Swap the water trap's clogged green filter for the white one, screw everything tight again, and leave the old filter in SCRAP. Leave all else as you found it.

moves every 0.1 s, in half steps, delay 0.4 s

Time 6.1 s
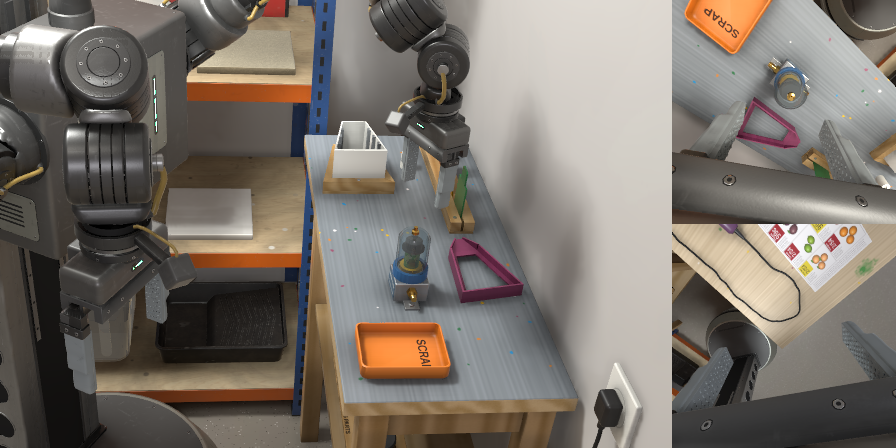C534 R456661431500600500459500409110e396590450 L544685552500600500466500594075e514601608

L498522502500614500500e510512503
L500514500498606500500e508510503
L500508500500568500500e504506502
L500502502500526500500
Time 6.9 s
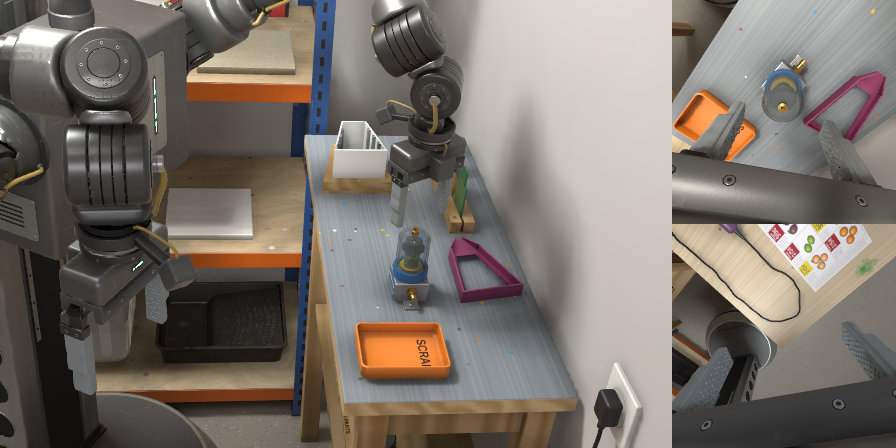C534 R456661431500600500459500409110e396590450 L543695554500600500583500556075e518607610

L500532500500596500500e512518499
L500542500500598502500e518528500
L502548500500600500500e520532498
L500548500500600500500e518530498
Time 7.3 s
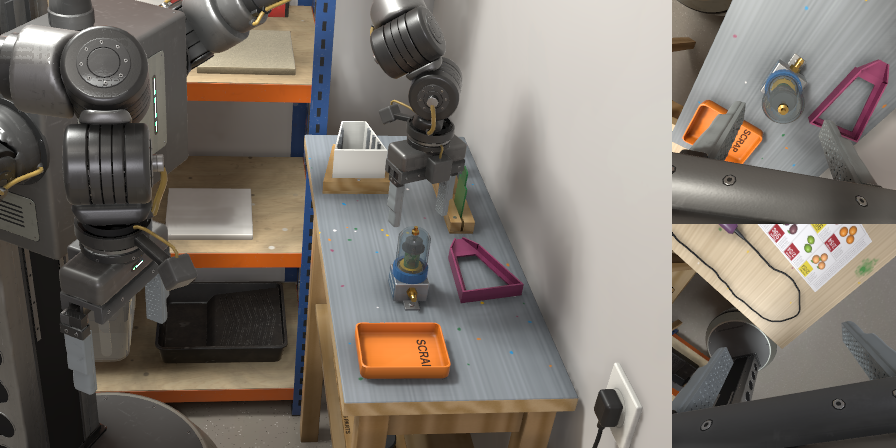C534 R456661431500600500459500409110e396590450 L543696554501600500595499531075e518607610

L500542500500600500500e514526497
L498536500500600500500e510522497
L500526500500600500500
L500518502500594500491
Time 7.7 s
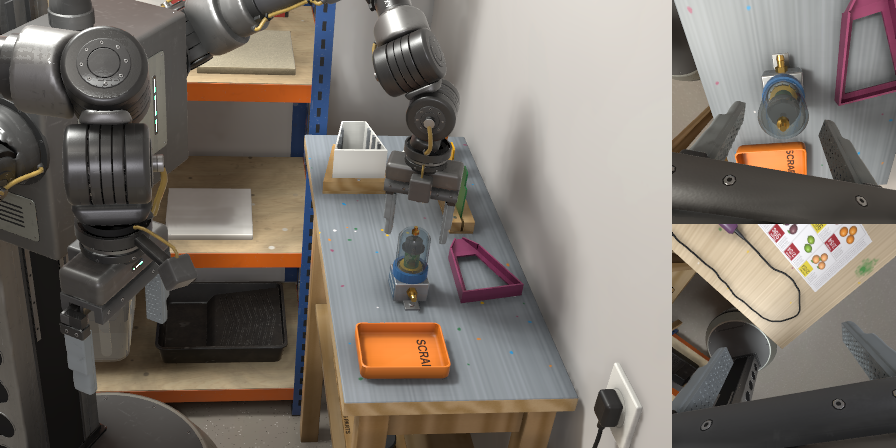C534 R456661431500600500459500409110e396590450 L543706554500600500592500460075e522613610

L500510500498572500500
L500504500500544500466
L500500500500520500500
L500500500
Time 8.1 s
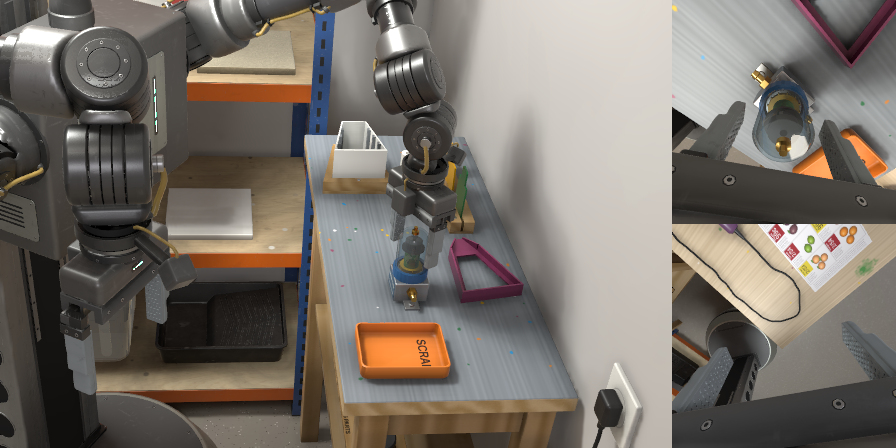C534 R456661431500600500459500409110e396590450 L543712554500600500543500410075e523615608

hold
hold
hold
L500500500500454500500
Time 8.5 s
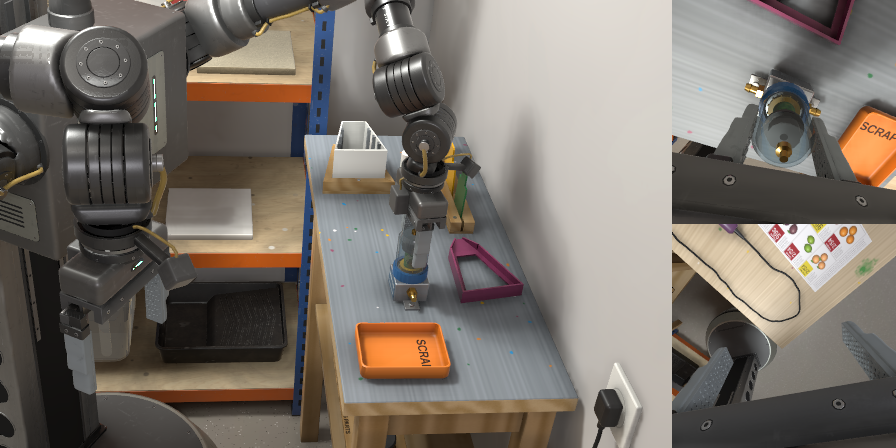C534 R456661431500600500459500409110e396590450 L543713554500600500525500403050e522615608

L500500500500408500500
L500500500500382500500
L500500500500382500500
L500500500500382500500
L500500500500382500500
L500500500500384500500e511520507
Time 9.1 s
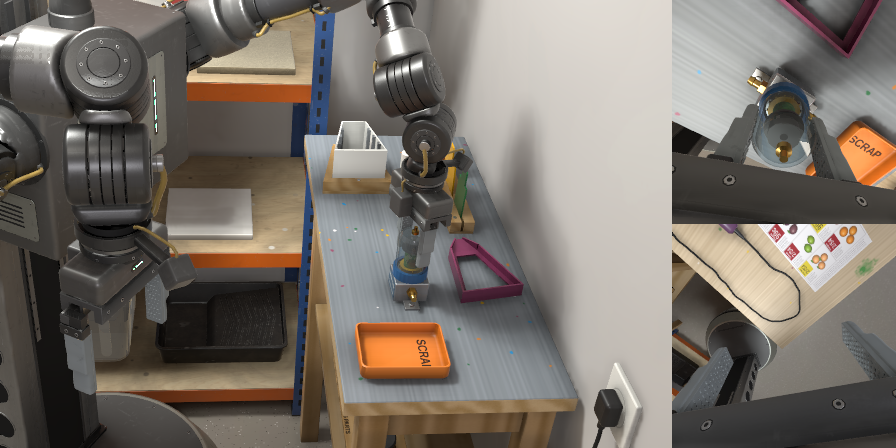C534 R456661431500600500459500409110e396590450 L543713554500600500562500421050e525618609

L500500500500384500500
L500500500500382500500
L500502500500382500500e504508502
L500502500500384500500
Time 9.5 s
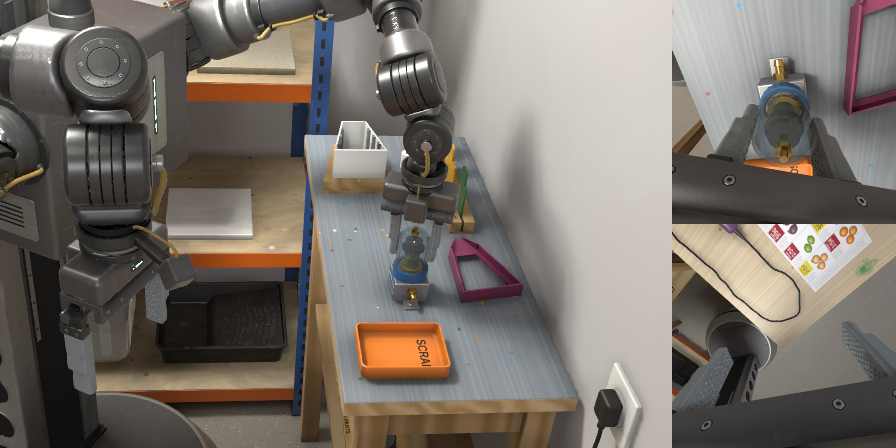C534 R456661431500600500459500409110e396590450 L543713554500600500600500495050e527623611

L500502500500382500500e498496500
L502502500500382500500
L502502500500384500500e498496498
L502502500500384500500e498496500
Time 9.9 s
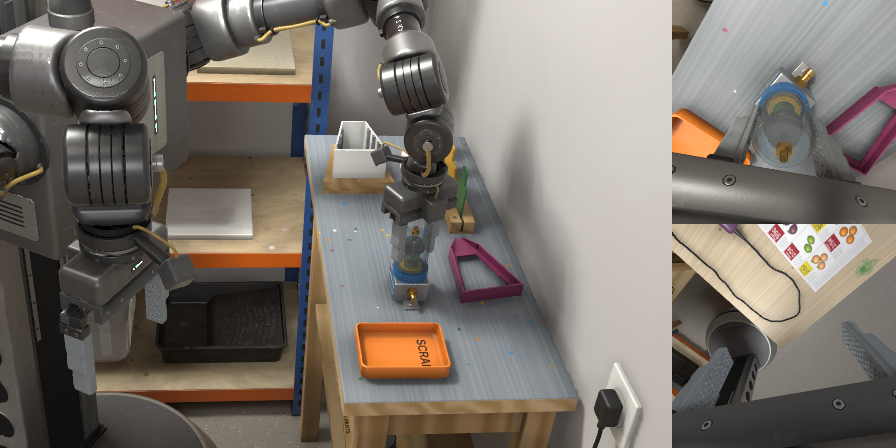C534 R456661431500600500459500409110e396590450 L543712554500600500570500572050e529625612

L502502500500382500500e500500500
L502502500500382500500e500502500
L502502500500382500500e500500500
L502502500500382500500e500498500
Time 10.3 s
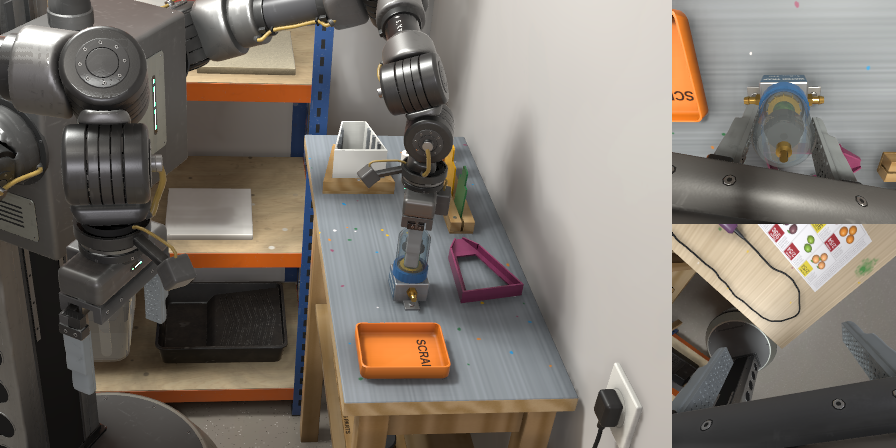C534 R456661431500600500459500409110e396590450 L543712554500600500492500600050e528625612

L502502500500382500500e500500500
L500502500500382500500e500500502
L500502500500382500500
L500502500500382500500e500500500
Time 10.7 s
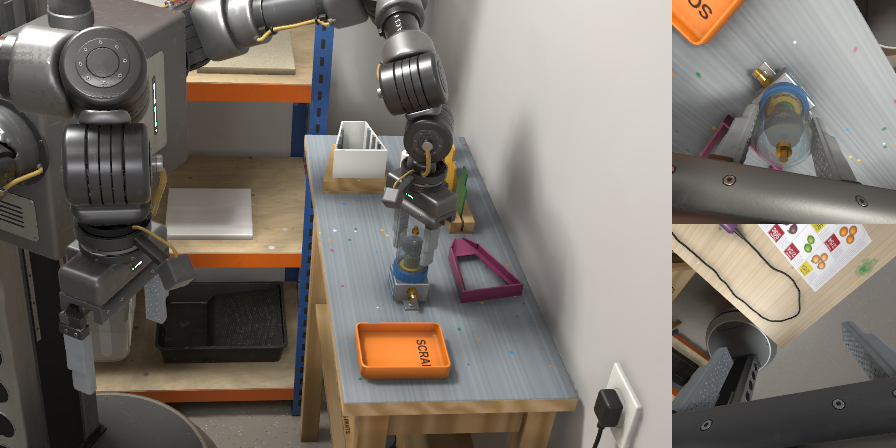C534 R456661431500600500459500409110e396590450 L543712554500600500420500560050e529625612

L500502502500384500500
L500502500500382500500e502502502
L500502500500392500500e500500500
L500502500500430500500
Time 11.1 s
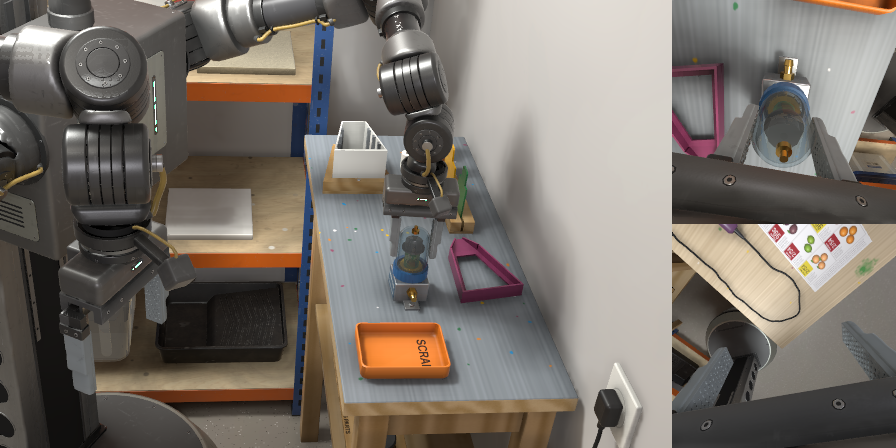C534 R456661431500600500459500409110e396590450 L543712554500600500402500480050e529625612

hold
hold
hold
L500504500500500500511
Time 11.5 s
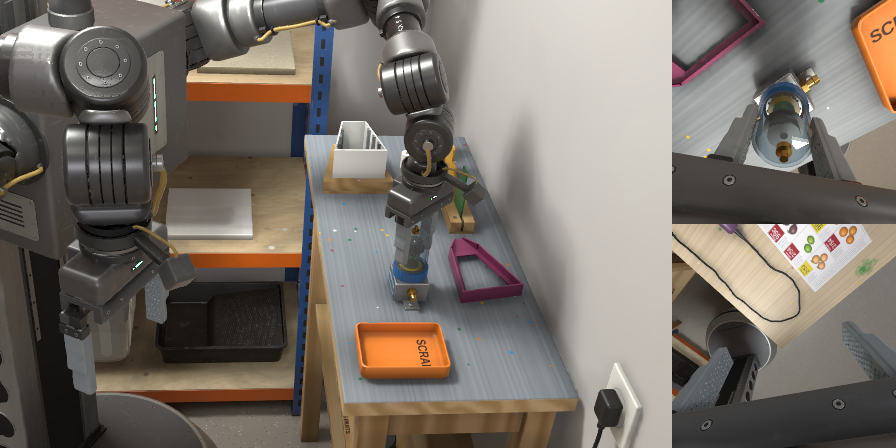C534 R456661431500600500459500409110e396590450 L543712554500600500446500416050e529626612

hold
hold
L500500500
L500498500500528500500e494486499
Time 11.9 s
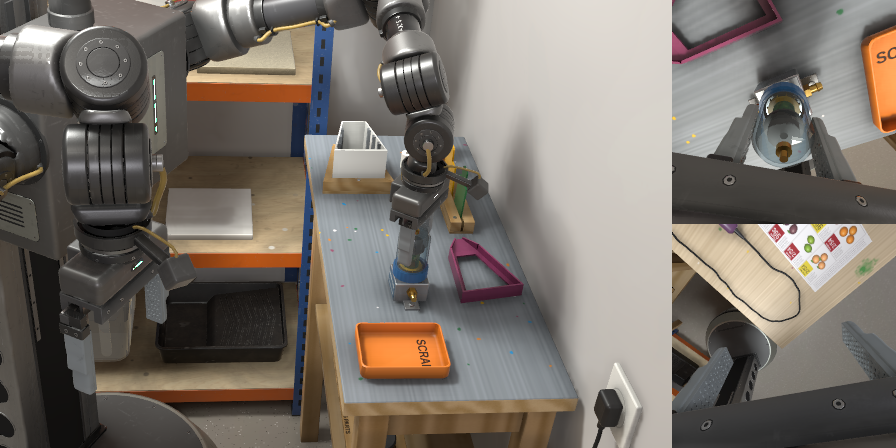C534 R456661431500600500459500409110e396590450 L543712554500600500451500413050e529626612

L500498500500574500500
L498498500500610500500
L500500500500620500500
L500500500500624500500e486474495
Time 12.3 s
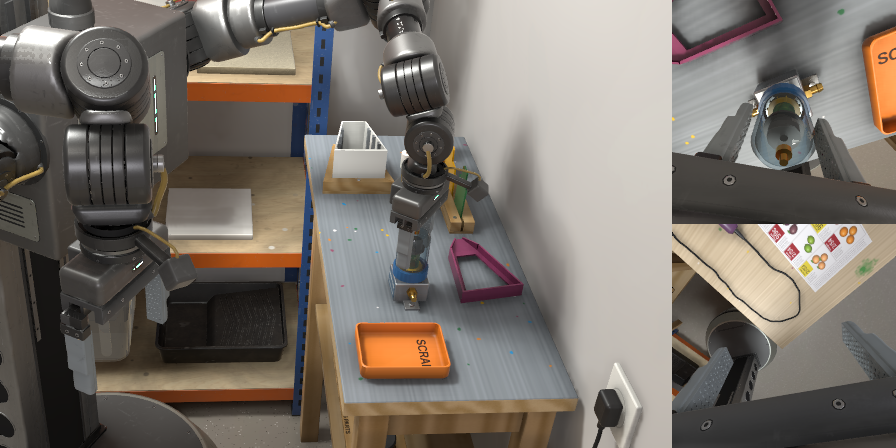C534 R456661431500600500459500409110e396590450 L543713554500600500445500417061e529625611

L500500502500622500500
L500498502500622500500
L500500500500624500500
L500500500500624500500e494492497
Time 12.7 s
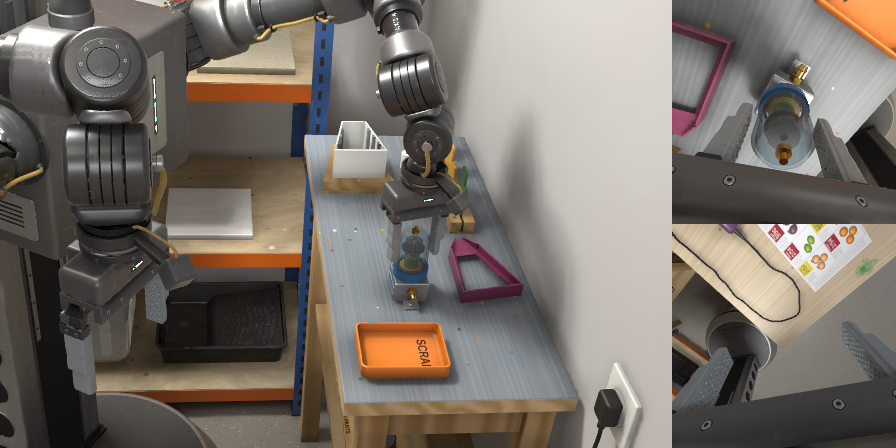C534 R456661431500600500459500409110e396590450 L543713554500600500401500485061e527621610

L500500500500620500500e502502502
L500500500500622500500e504504504
L500500500498624500500
L500500500500622500500e498498500
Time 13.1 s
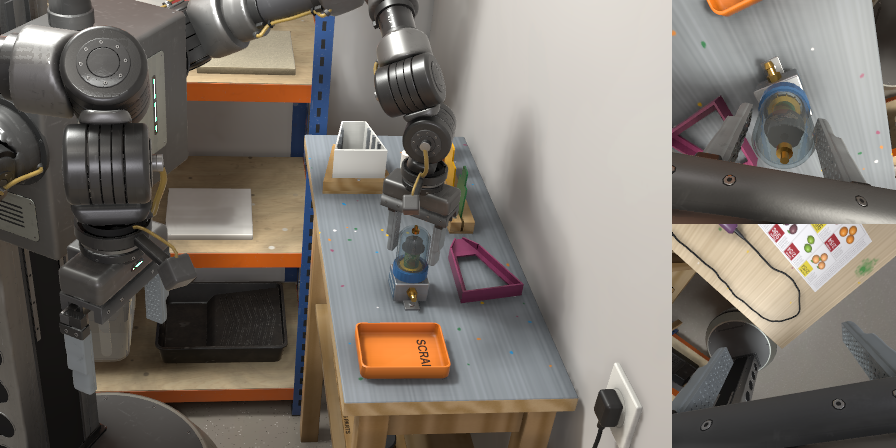C534 R456661431500600500459500409110e396590450 L543713554500600500433500574061e524617609

L500498500500622500500
L500500500500622500500e502502502
L500500500500622500500
L500500502500622500500e504504502
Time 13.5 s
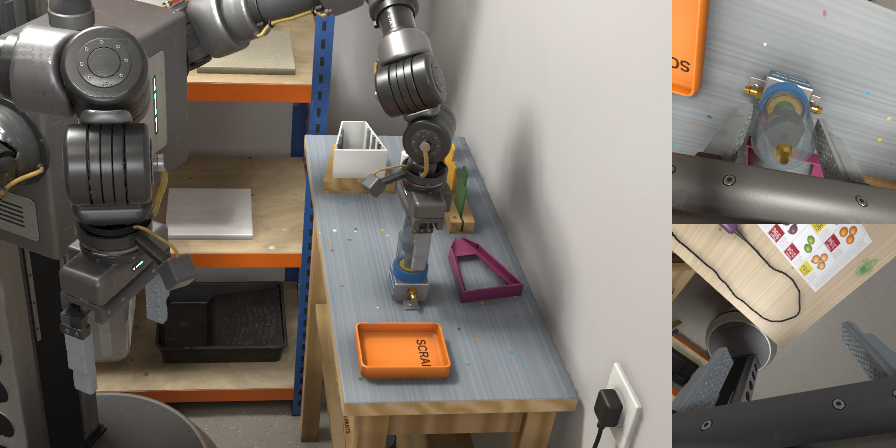C534 R456661431500600500459500409110e396590450 L543713554500600500505500600061e524617609

L500498502500624500500e502502502
L500500500500622500500e502502502
L500500500500622500500e502504502
L500500500500622500500
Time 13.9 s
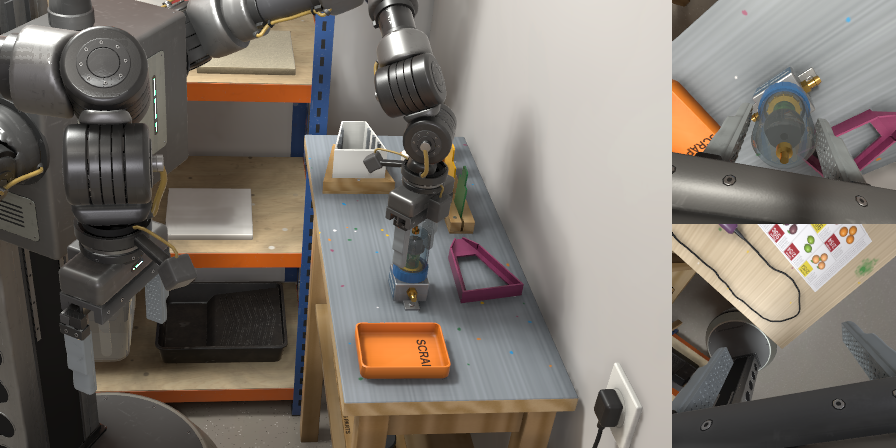C534 R456661431500600500459500409110e396590450 L543713554500600500580500560061e524617609

L500500500498622500500e498496502
L500498500500596500479e502502502
L500500500500548500500
L500500500
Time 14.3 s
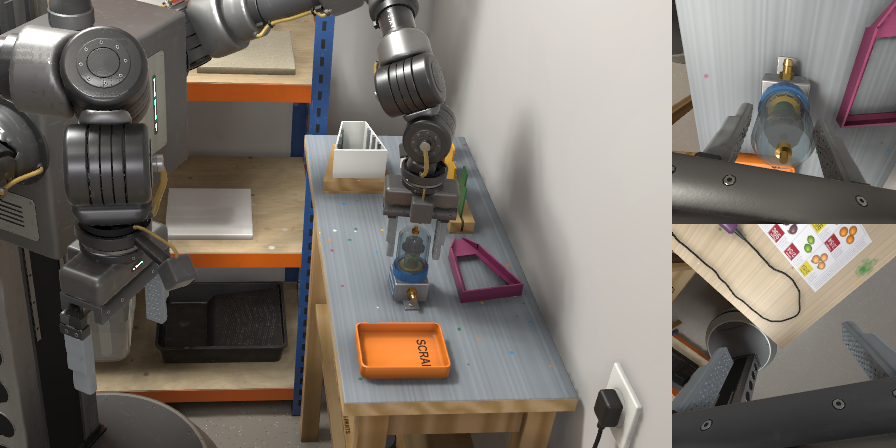C534 R456661431500600500459500409110e396590450 L543713554500600500597500476061e524617609

hold
L500500500500500500500
hold
L500500500500474500500
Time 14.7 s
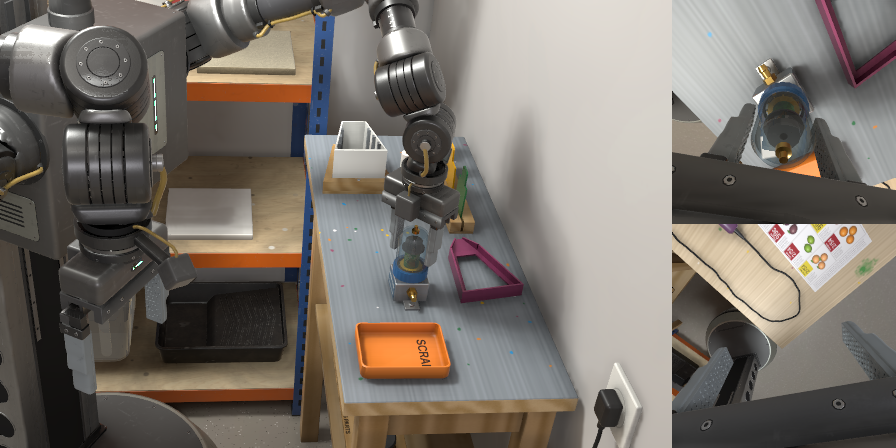C534 R456661431500600500459500409110e396590450 L543713554500600500577500437051e525618609

L500500500500426500500
L500500500500390500500
L500500500500380500500
L500500500500378500500
L500500500500378500500e510520505
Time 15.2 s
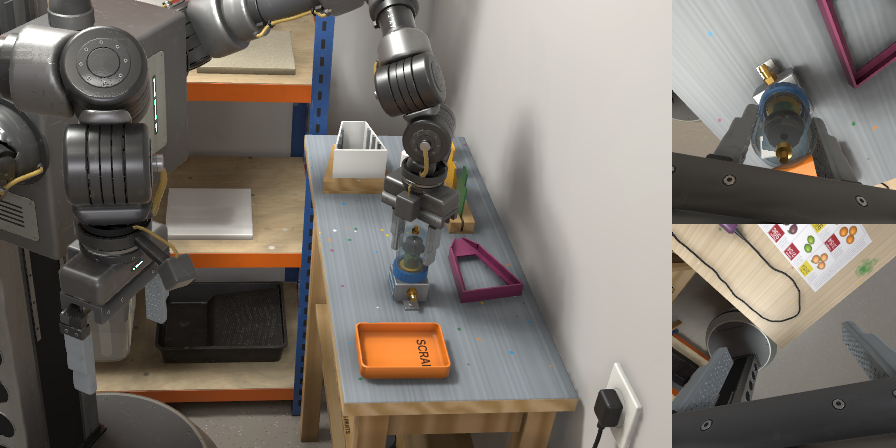C534 R456661431500600500459500409110e396590450 L543713554500600500585500448051e526619610

L500500500500376500500
L500500500500376500500e502504502
L500500500500376500500e500498500
L500500500500380500500e498496500
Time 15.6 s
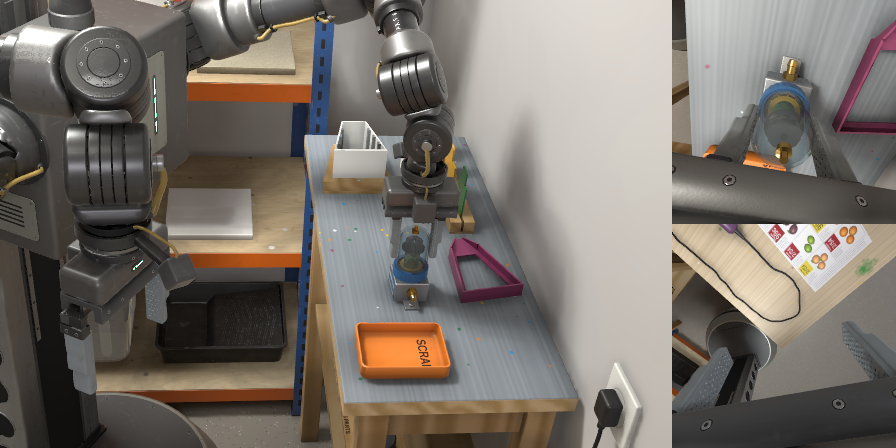C534 R456661431500600500459500409110e396590450 L543712554500600500595500531051e528624611

L500500500500378500500e500500500
L500500500500378500500e498498500
L500500500500376500500e500500500
L500500500500378500500e500498500
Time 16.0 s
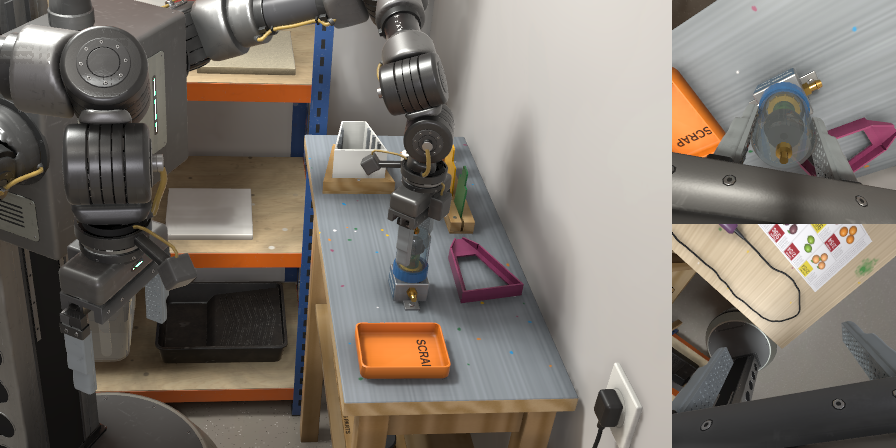C534 R456661431500600500459500409110e396590450 L543712554500600500536500593051e529625612

L500500500500378500500e502502502
L500500500500376500500e500500500
L500500500500378500500e500502502
L500500500500378500500e500498502
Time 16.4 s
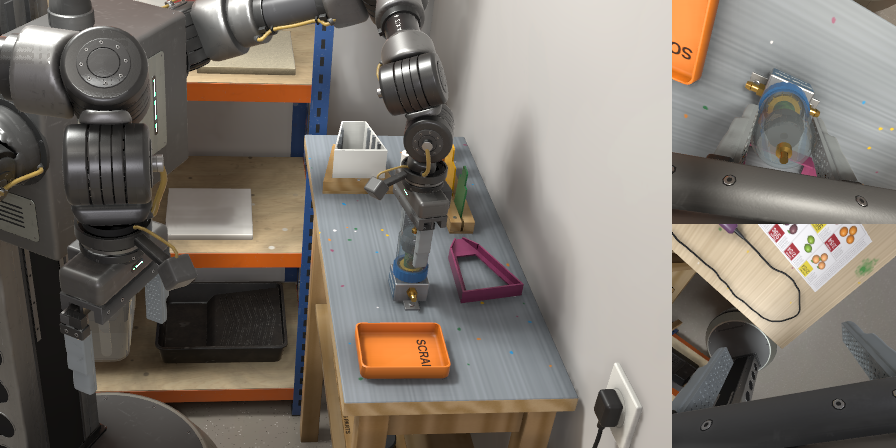C534 R456661431500600500459500409110e396590450 L543712554500600500451500587051e528625612

L500500500500378500500e500500502
L500500500500376500500e500498502
L500500500500376500500
L500500500500378500500e504508502
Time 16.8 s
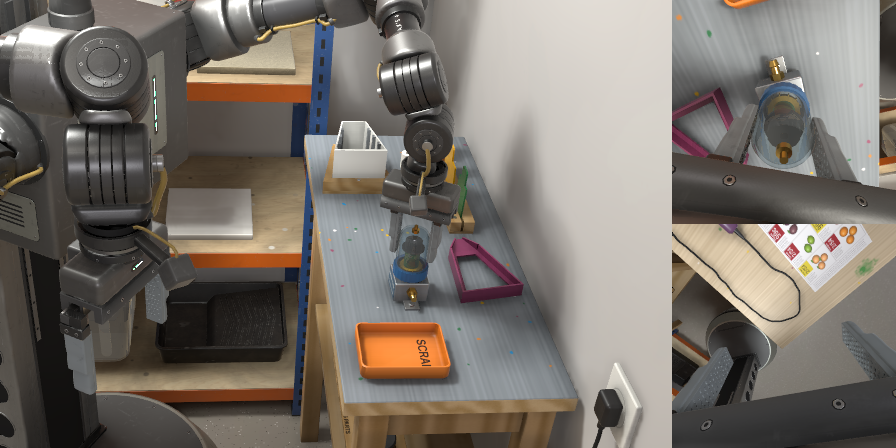C534 R456661431500600500459500409110e396590450 L543712554500600500401500517051e528625612

L500500500500404500500e498496500
L500500500500450500500
hold
hold
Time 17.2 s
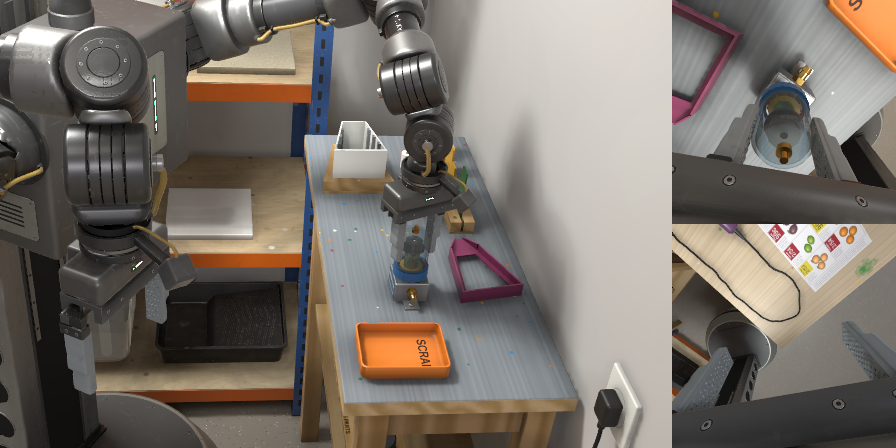C534 R456661431500600500459500409110e396590450 L543712554500600500425500434051e529626612

L500500500500500500510
hold
hold
hold
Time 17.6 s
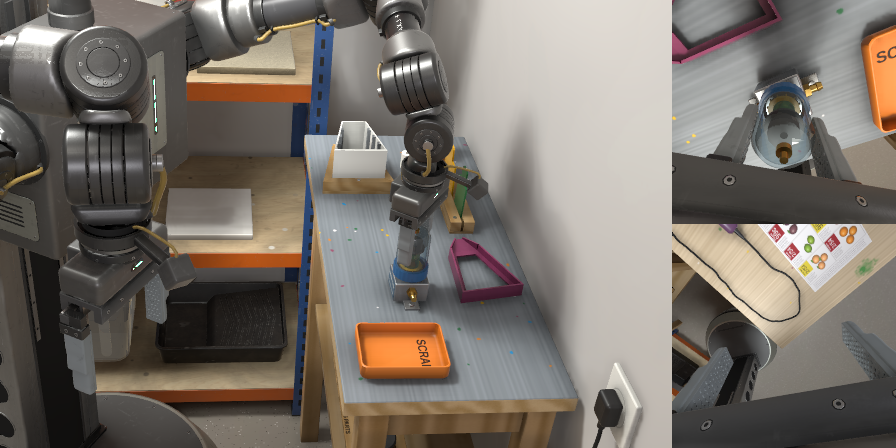C534 R456661431500600500459500409110e396590450 L543712554500600500450500413051e529625612

L500500502500508500500
L500500500500550500500
L500500500500594500500e490478497
L500498500500618500500
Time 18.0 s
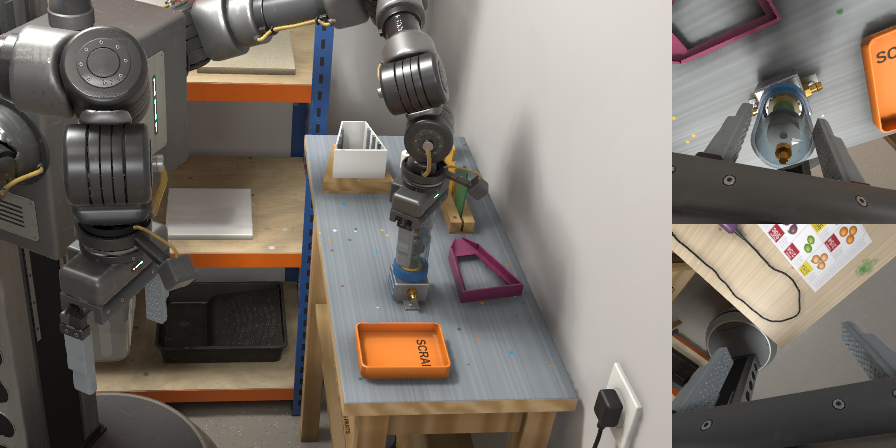C534 R456661431500600500459500409110e396590450 L543712554500600500450500413061e529625611

L500498500500622500500
L498500500500622500500e486476495
L500500500498622500500
L500500500500622500500
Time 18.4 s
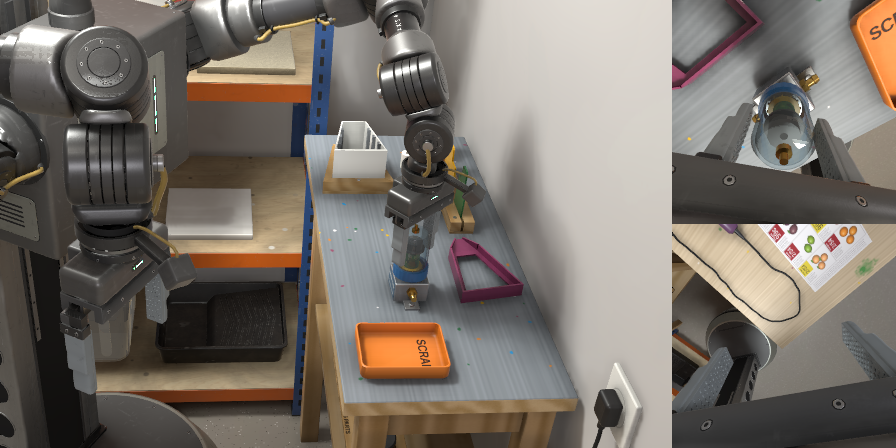C534 R456661431500600500459500409110e396590450 L543712554500600500412500453061e527622611

L500498500500622500500e494490497
L500500500500622500500e502502502
L500500502500622500500
L502500500500622500500e500502502
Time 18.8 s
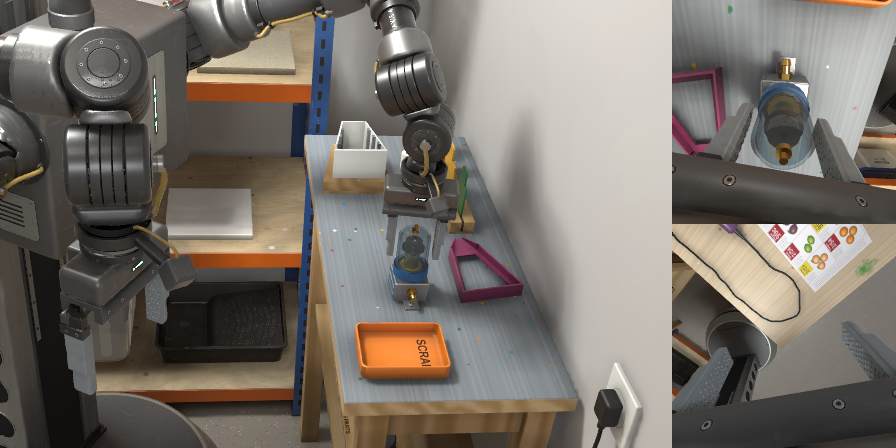C534 R456661431500600500459500409110e396590450 L543712554500600500404500528061e525617609

L500498500500622500500
L500500500500624500500e500500502
L500498500498624500500e502502502
L500500500500622500500e502502502
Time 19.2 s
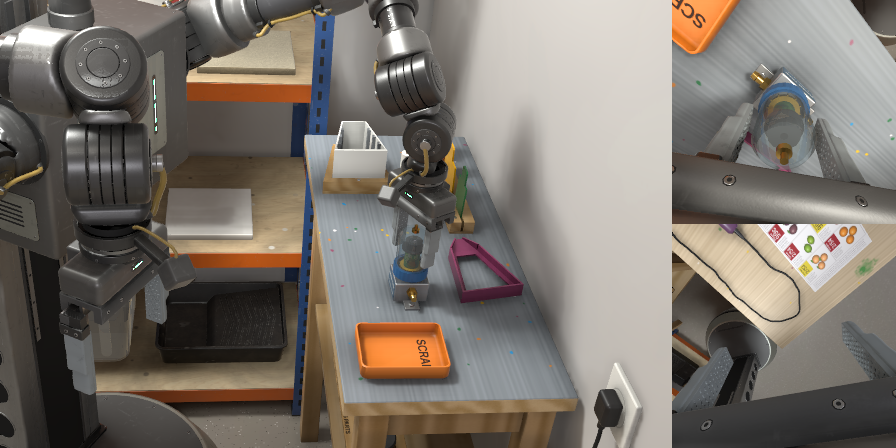C534 R456661431500600500459500409110e396590450 L543712554500600500461500592061e524617609

L500500502500622500500e502502502
L500500500500622500500
L500500500500622500500e500500500
L500498500500622500500e502502502
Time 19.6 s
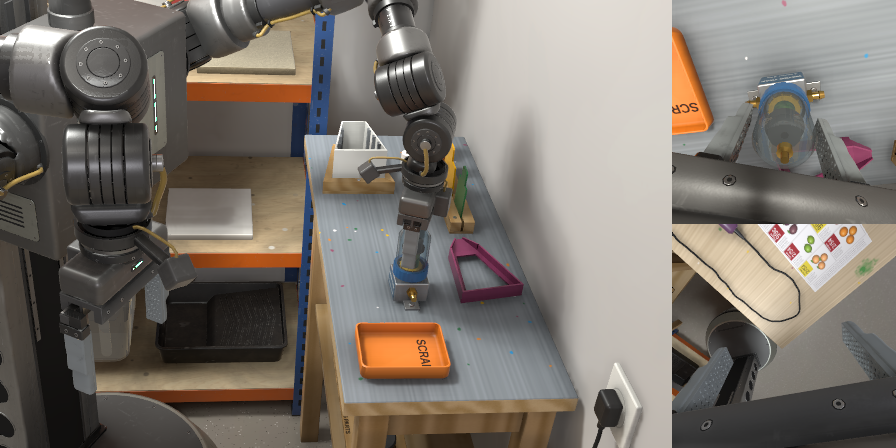C534 R456661431500600500459500409110e396590450 L543712554500600500547500588061e524617609

L500500500498614500480e504504504
L500500500498572500500
L500500502500528500500
hold
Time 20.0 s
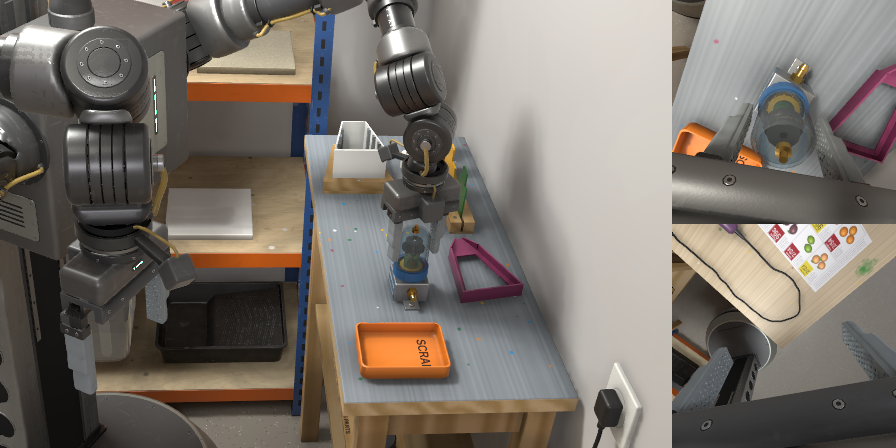C534 R456661431500600500459500409110e396590450 L543712554500600500598500519061e524617609

L500500502500492500500
L500500500500450500500
L500500500500406500500
L500500500500382500500
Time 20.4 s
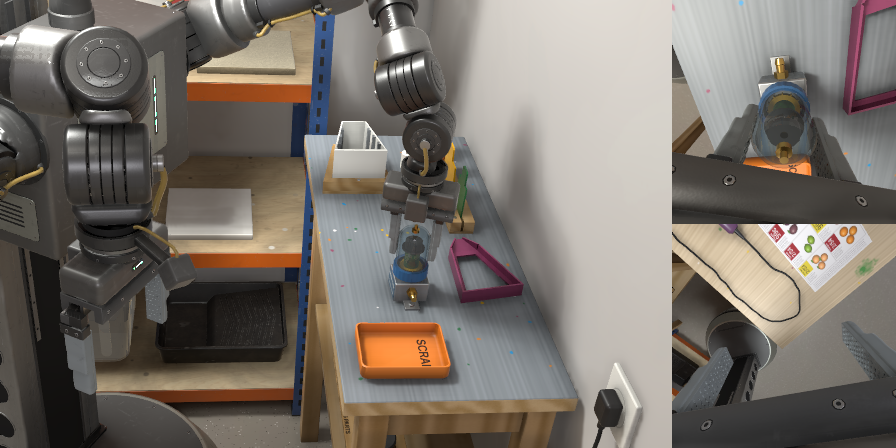C534 R456661431500600500459500409110e396590450 L543712554500600500597500476051e524617609

L500500502500380500500
L500500502500376500500
L500500502500378500500
L500500500500378500500e502506500
